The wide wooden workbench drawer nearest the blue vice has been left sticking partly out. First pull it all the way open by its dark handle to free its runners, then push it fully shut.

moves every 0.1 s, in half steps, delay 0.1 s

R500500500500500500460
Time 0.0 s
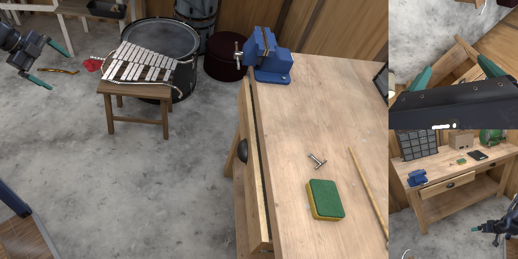C551 R406642420557580516532460586110e384506323

R514504497506502495460
R533508491511506487460
R562518480518510480500
R586526472522512474460
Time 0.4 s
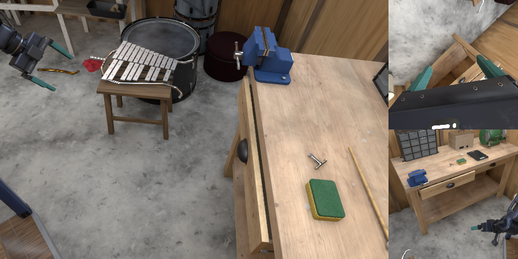C551 R409643419561577518532455583096e384506323

R607532466524512474481
R617536461523512472500
R621538460525512471500
R621540458525514471500
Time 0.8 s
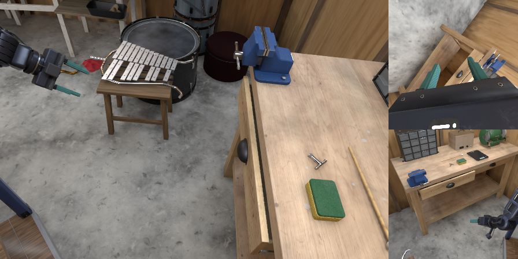C551 R427649413573564523529440574066e385509325

R621538458526514473500
R623536458524514474500
R623536458524512474500
R623536458523512472500
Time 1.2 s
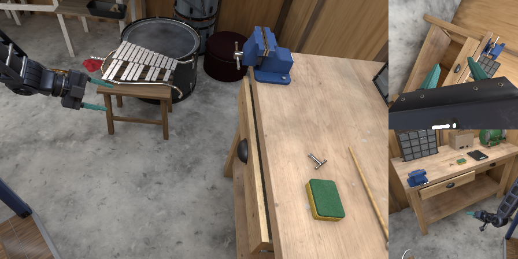C551 R448655406584548525524425562066e393517329

R621536458523512472500
R621536458523512472500
R622536456525512471500
R621536458525512471500
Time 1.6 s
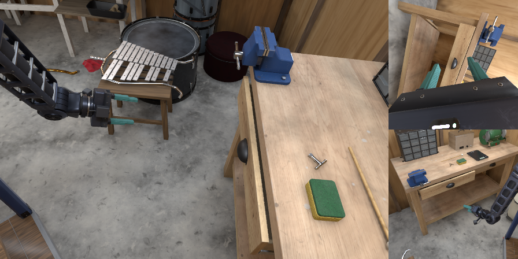C551 R469662399593530524515414549066e403529332

R620534456525514471500e556586517
R619532458524514474500
R621532458524514474500
R620534456524512474500
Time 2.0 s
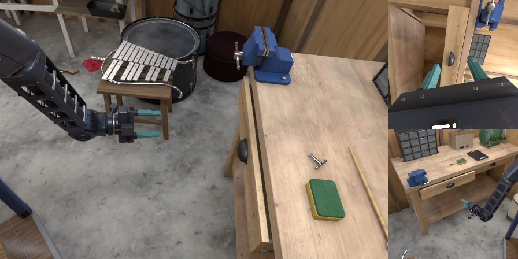C551 R490667391598511519504406535066e414544335

R621534458523512472500
R621532458523512472500
R621530460523512472500
R619528460526512473500
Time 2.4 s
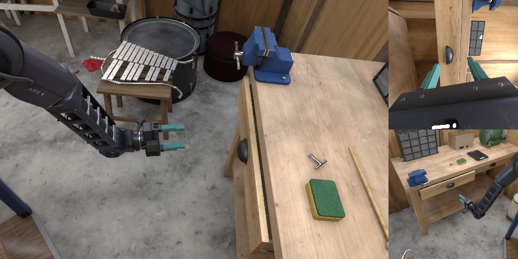C551 R511673384599493512490403522066e424561335

R617526461526512473500
R607520467526512473500
R592514473522512474500
R572506481520512476500
